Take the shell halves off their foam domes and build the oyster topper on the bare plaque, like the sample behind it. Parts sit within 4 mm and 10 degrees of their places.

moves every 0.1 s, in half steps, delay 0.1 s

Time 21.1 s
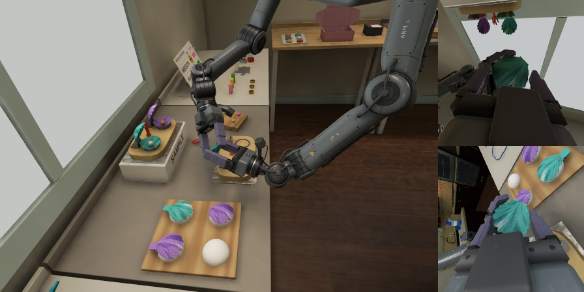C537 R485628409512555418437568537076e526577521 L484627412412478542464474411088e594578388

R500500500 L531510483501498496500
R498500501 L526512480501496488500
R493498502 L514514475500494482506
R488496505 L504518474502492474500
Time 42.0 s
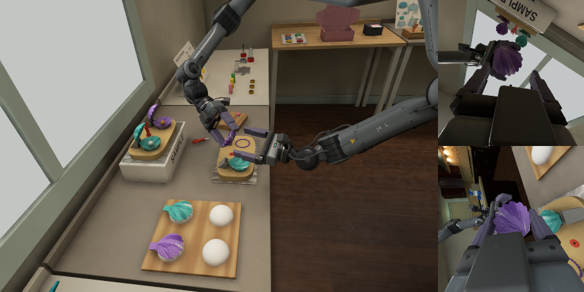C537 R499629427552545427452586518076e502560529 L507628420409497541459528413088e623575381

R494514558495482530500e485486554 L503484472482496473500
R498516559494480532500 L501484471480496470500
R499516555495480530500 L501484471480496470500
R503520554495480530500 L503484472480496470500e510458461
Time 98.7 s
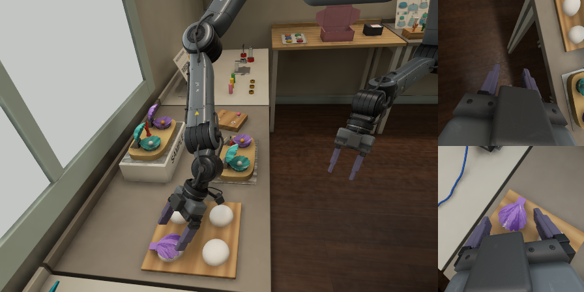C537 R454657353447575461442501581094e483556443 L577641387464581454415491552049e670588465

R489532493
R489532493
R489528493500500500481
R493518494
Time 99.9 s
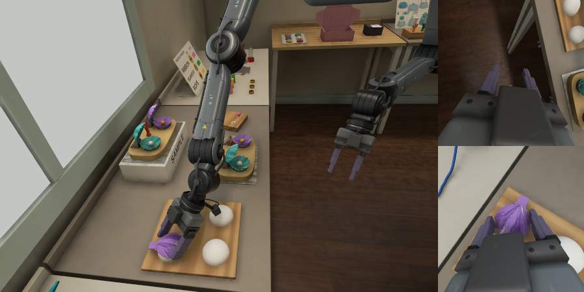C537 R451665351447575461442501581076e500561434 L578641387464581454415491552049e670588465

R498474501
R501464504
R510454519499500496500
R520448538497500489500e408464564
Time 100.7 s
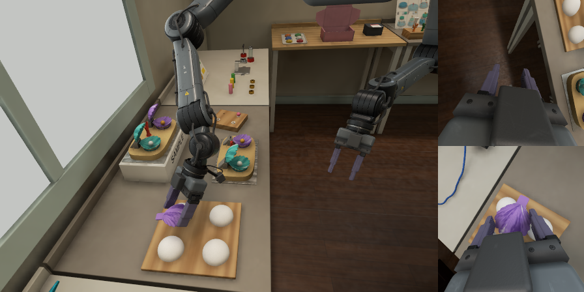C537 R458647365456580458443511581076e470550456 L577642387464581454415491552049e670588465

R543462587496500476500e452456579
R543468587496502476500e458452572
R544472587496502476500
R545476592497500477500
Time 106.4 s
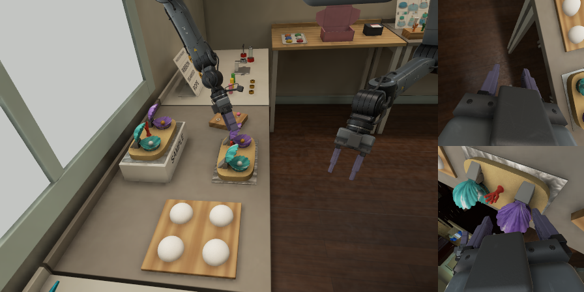C537 R502649469532582454485553584088e452521502 L577641387464581454415491552049e670588465

R486460521
R492452517
R501446515
R507440512
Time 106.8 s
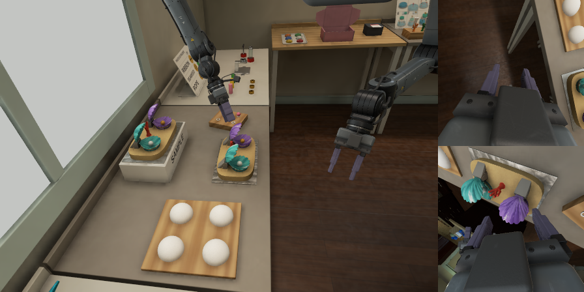C537 R500640474532582454485553584088e451512502 L577641387464581454415491552049e670588465

R513434507
R515436506e500440500
R515442506e503448503
R511458505e501464494
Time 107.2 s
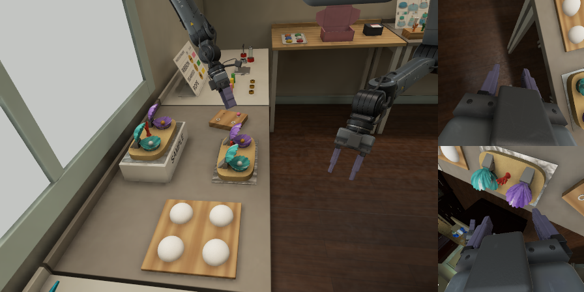C537 R502626476532583454485553584088e450499501 L577641387464581454415491552049e670588465

R507476504e499476494
R504490501
hold
hold
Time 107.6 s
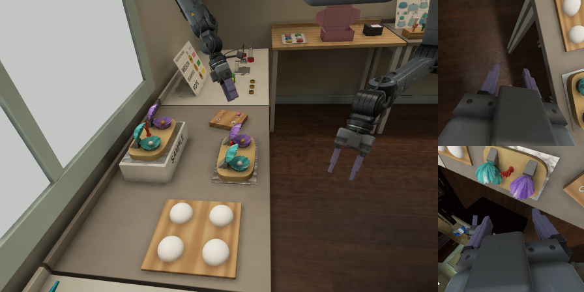C537 R504619477532582454485553584088e451494500 L577641387464581454415491552049e670588465

R500500500
hold
hold
hold
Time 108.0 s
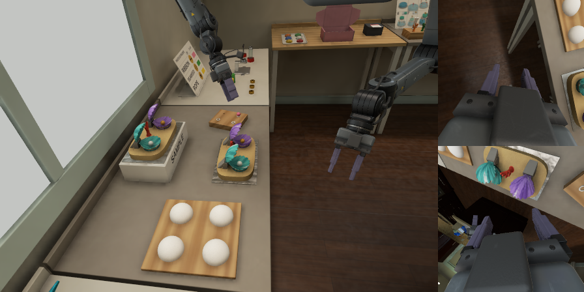C537 R504619477532582454485553584088e451494500 L577641387464581454415491552049e670588465

hold
hold
hold
hold
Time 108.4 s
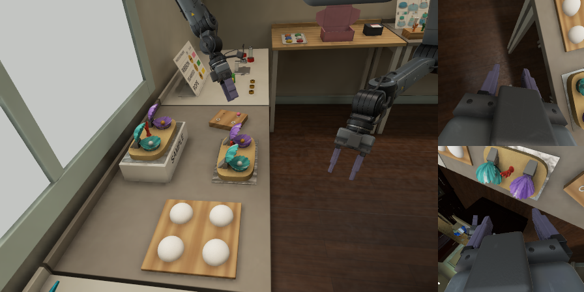C537 R504619477532582454485553584088e451494500 L577641387464581454415491552049e670588465

done
